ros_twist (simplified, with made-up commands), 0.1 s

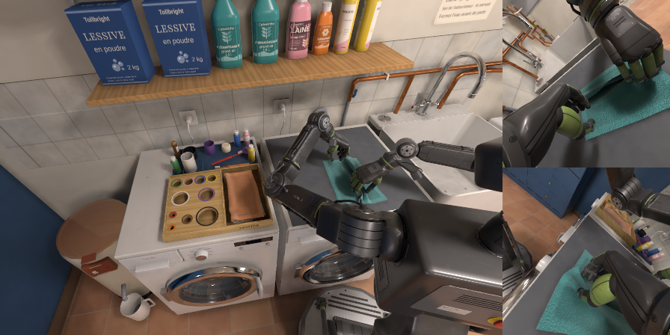R 387 116 33, 0 1 -100, -40 92 0, 22, tips 15 28 124, 21 65 125, 4 65 125, -13 66 122, -28 68 110. L 514 226 75, 0 0 -100, -39 92 0, 25, tips 16 -31 123, 21 -68 124, 4 -72 125, -13 -72 122, -28 -75 109. Base. Camera -276 375 788, 67 20 -72, 24 -97 -5

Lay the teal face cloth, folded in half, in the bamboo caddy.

right_twist: {linear: {x: 0.002, y: -0.002, z: -0.008}, angular: {x: 0.00, y: 0.00, z: 0.00}}
right_gripper: {position: 0.026}
right_thumb: {thumb_x: 0.000, thumb_y: 0.000, thumb_z: 0.000}
right_index: {index_x: 0.000, index_y: 0.000, index_z: 0.000}
right_middle: {middle_x: 0.000, middle_y: 0.000, middle_z: 0.000}
right_ring: {ring_x: 0.000, ring_y: 0.000, ring_z: 0.000}
right_little: {little_x: 0.000, little_y: 0.000, little_z: 0.000}
left_twist: {linear: {x: 0.003, y: -0.006, z: -0.020}, angular: {x: 0.00, y: 0.00, z: 0.00}}
left_gripper: {position: 0.028}
left_thumb: {thumb_x: 0.006, thumb_y: -0.059, thumb_z: -0.003}
left_index: {index_x: 0.000, index_y: 0.016, index_z: 0.000}
left_middle: {middle_x: 0.000, middle_y: -0.021, middle_z: 0.006}
left_ring: {ring_x: 0.000, ring_y: 0.000, ring_z: 0.000}
left_little: {little_x: 0.000, little_y: 0.000, little_z: 0.000}
cmd_vel: {linear: {x: 0.000, y: 0.000}, angular: {z: 0.00}}
